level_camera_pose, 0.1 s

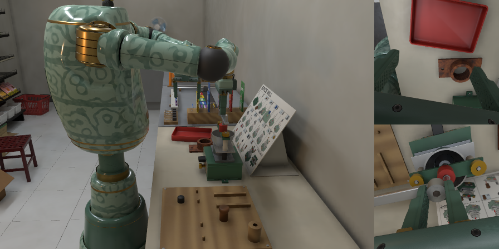R 129 353 1120, -1 100 -1, -4 1 100, 23. L 1 391 1467, 0 100 0, 98 0 -21, 98. Base. Camera 1431, 0 34 94, 100 0 0
R532588530499600499496501600023 L500598617500600500598500479098 B500500500

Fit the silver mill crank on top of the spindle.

R534588534500600499496501600000 L500598616
